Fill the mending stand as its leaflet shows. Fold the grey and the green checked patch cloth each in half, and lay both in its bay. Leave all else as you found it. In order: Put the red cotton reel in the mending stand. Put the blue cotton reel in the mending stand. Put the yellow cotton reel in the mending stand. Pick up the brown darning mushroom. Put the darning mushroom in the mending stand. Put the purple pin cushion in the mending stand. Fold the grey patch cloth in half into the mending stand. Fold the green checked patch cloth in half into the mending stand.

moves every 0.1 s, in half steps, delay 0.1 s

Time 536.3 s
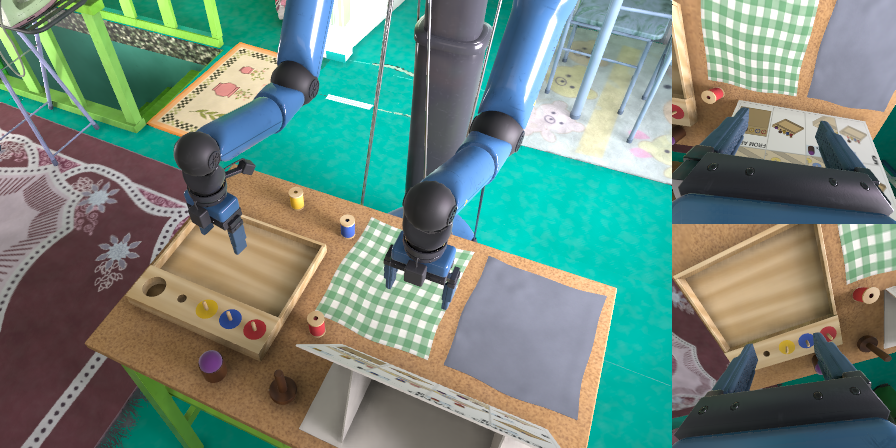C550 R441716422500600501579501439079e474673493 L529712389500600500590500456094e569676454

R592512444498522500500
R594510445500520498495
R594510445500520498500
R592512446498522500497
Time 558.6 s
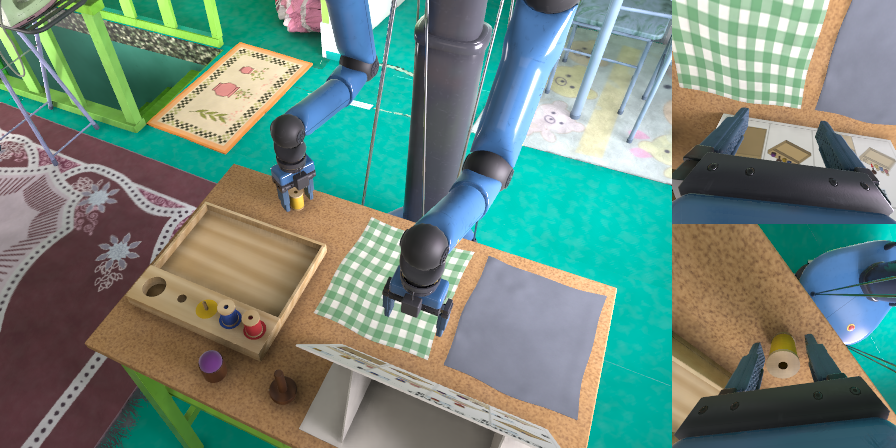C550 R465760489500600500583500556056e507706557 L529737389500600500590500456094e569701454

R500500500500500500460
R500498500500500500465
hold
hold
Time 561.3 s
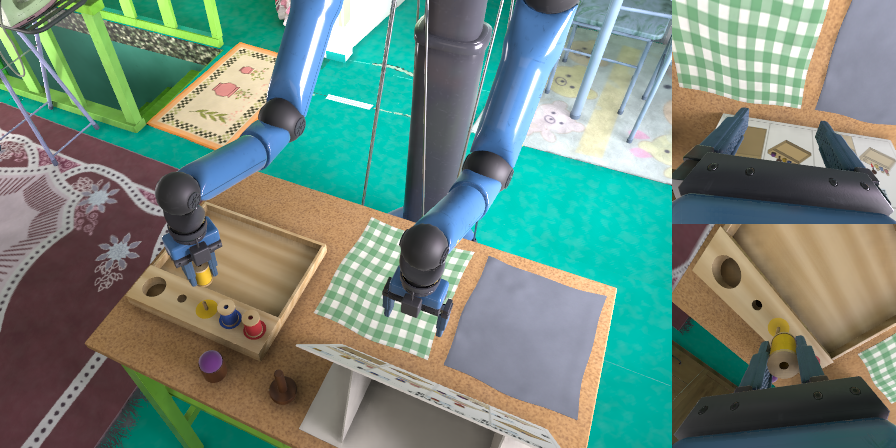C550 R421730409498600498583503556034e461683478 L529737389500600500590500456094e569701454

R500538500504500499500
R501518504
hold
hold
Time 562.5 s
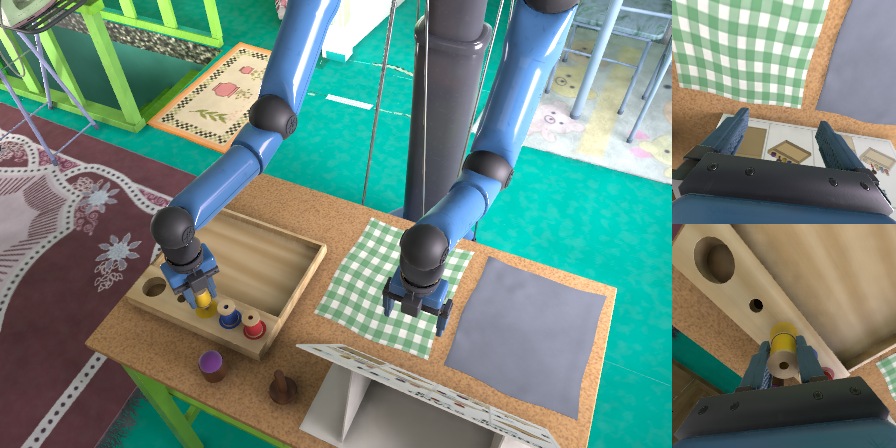C550 R421744408500600501583500556034e461682478 L529737389500600500590500456094e569701454

R500530500
R500528500
R500520500
hold
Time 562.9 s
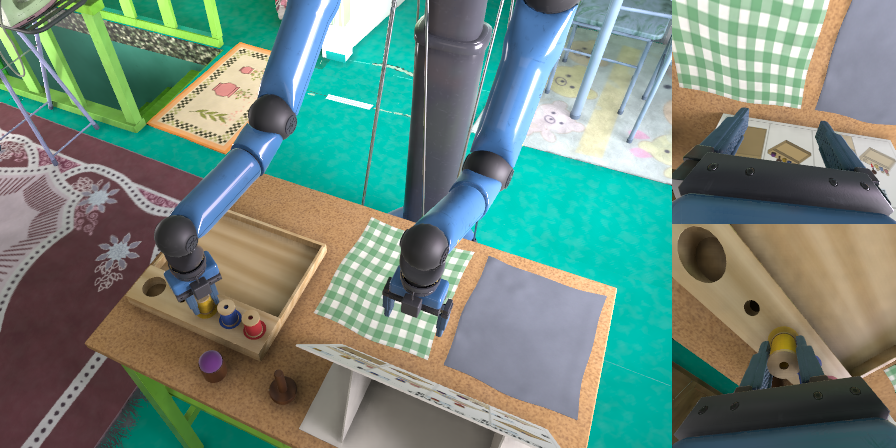C550 R421750408500600501583500556034e460682477 L529737389500600500590500456094e569701454

hold
R500502500500500500512
hold
hold
hold
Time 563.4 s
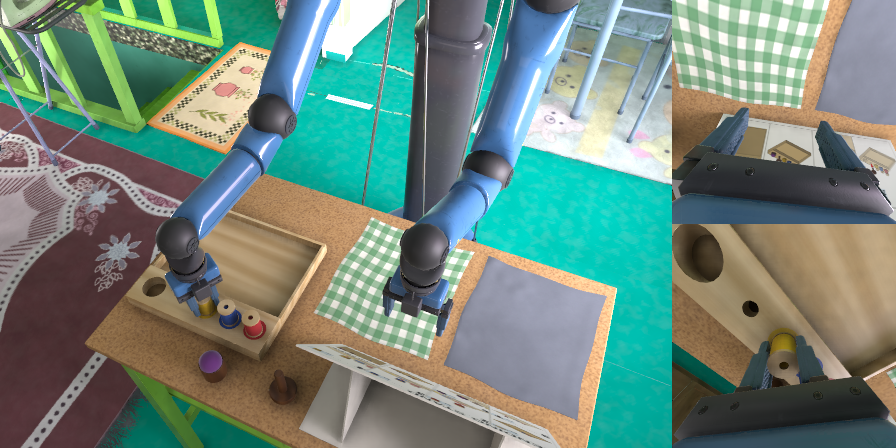C550 R421751408500600501583500556036e460682477 L529736389500600500590500456094e569701454

hold
hold
hold
hold
hold
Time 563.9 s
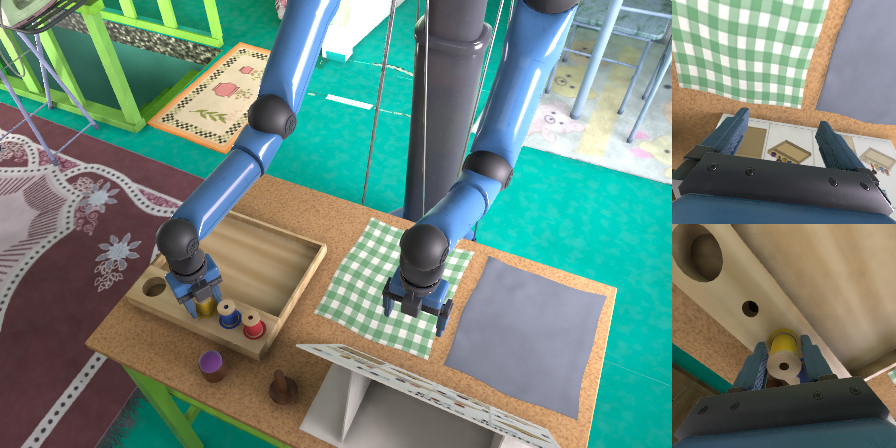C550 R421751408500600501583500556046e460682477 L529737389500600500590500456094e569701454

R500474500
R502446498
R513428486494504497500
R528428471487508493503
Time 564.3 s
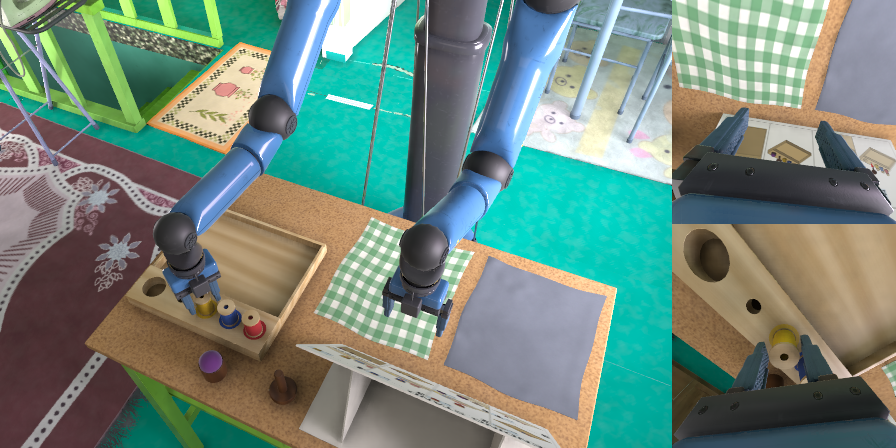C550 R421743408500600500583500556046e461683478 L529737389500600500590500456094e569701454

R546452452479514492500
R559484438473518491500
R562498432471520490500
R560496430471520490504
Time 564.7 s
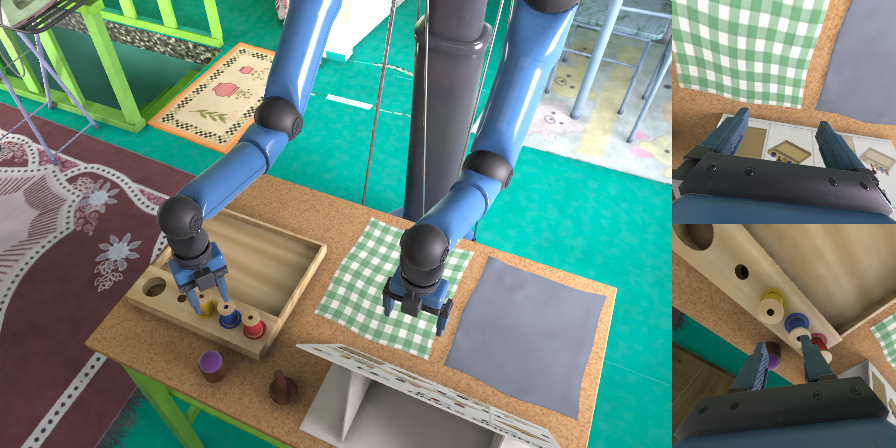C550 R434735395505598480590504544049e465685478 L529737389500600500590500456094e569701454

R560496432472520488500
R560496432470520488500
R560496432469520490500
R560496434469520490503
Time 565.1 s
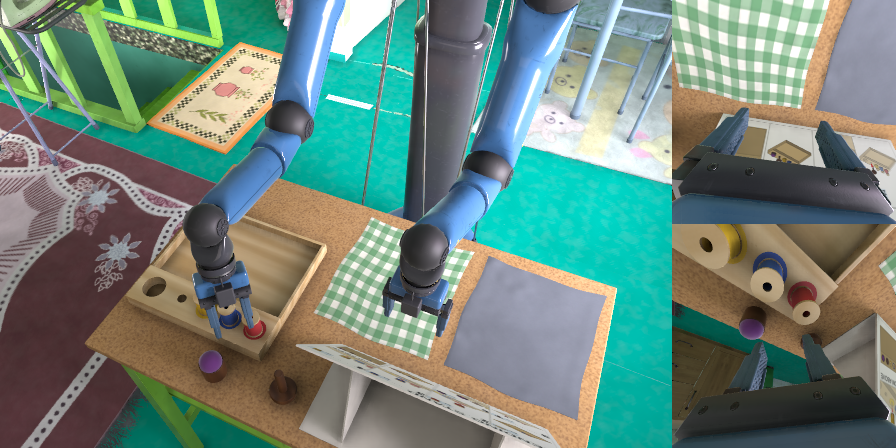C550 R445734381508592461595504531051e471687478 L529737389500600500590500456094e569701454

R560494434469520490500
R560494432469520490500
R555496437471518490500
R547496446475516491500
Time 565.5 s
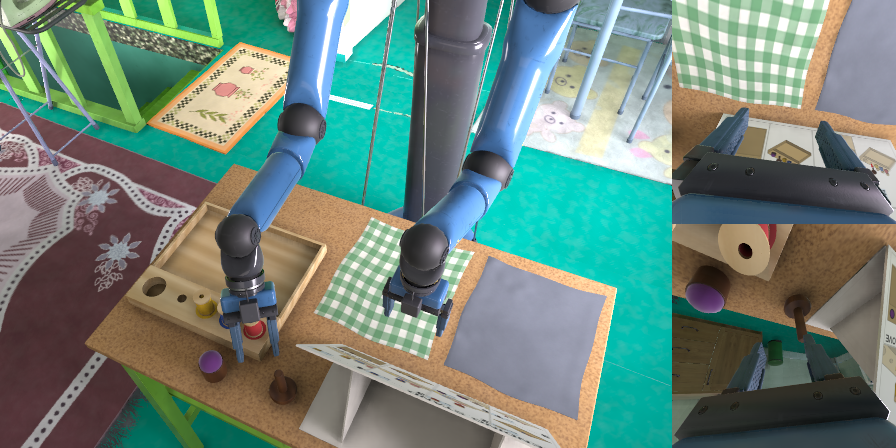C550 R459733367508580441599502515054e477689478 L529737389500600500590500456094e569701454

R533496464483512495500
R518498481490506498500
R507500493
hold
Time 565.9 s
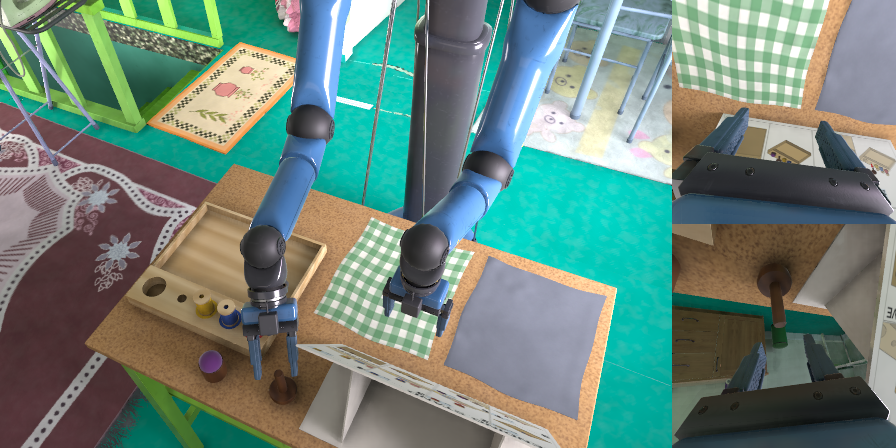C550 R465733360506573432600500508054e480689478 L529737389500600500590500456094e569701454

hold
hold
R498516500500502500495
R498534498500502500487
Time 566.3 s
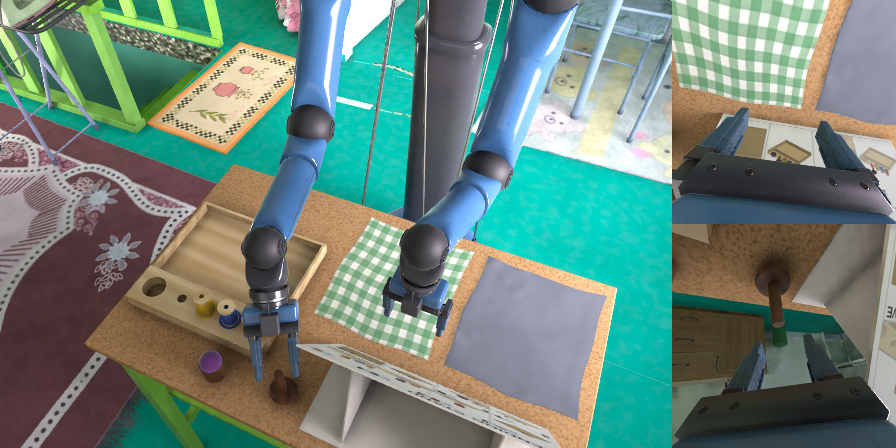C550 R465735360505573432600500507054e480689478 L529737389500600500590500456094e569701454

R500544498
R500546498500500502486
R500540500
R500528500
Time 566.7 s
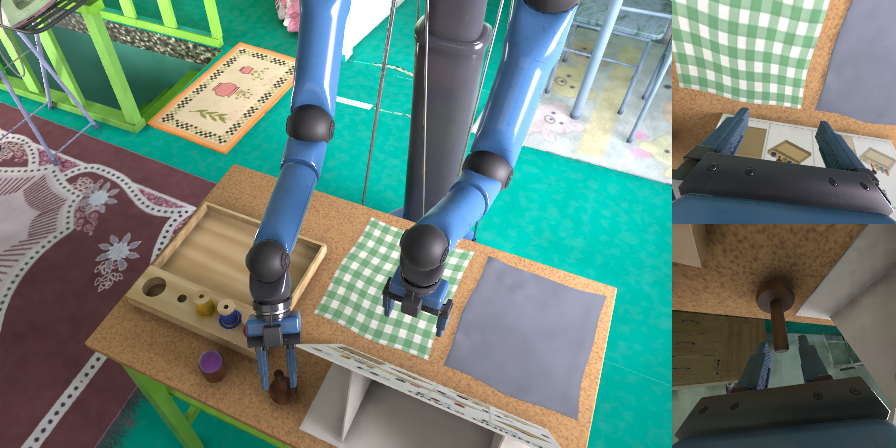C550 R465744359505573432600500507040e480688476 L529737389500600500590500456094e569701454

R500514500
hold
hold
R500498502500500500460
hold
